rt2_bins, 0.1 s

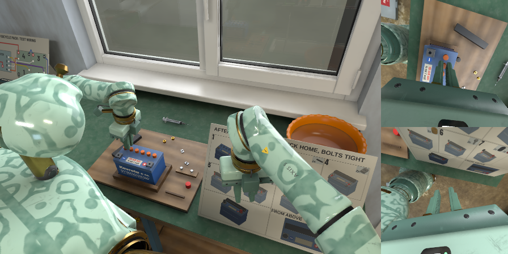R 402 -263 228, 0 -1 -100, 63 -77 1, 21. L 421 186 143, -4 16 -99, 97 25 0, 8. Base. Camera 56 -415 772, 57 49 -66, 60 -80 -8

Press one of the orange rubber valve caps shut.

0 128 128 128 128 128 128 206 127 132 128 120 125 128 255 128 128 128
